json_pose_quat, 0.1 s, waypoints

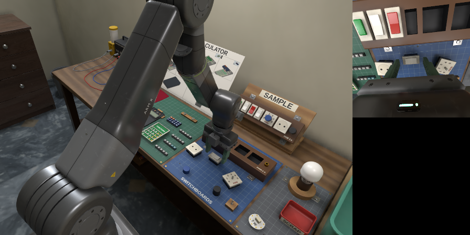R 562 15 40, 0 0 -100, 0 -100 0, 63. Base. Camera 28 -288 679, 56 54 -63, 71 -70 4
{"arm": {"position": [0.562, 0.015, 0.040], "rotation": [0.000, 1.000, -0.001, -0.001], "gripper": 0.063}, "base": [0.000, 0.000, 0.000]}

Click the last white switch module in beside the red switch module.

{"arm": {"position": [0.562, 0.016, 0.031], "rotation": [0.000, 1.000, 0.001, 0.000]}}
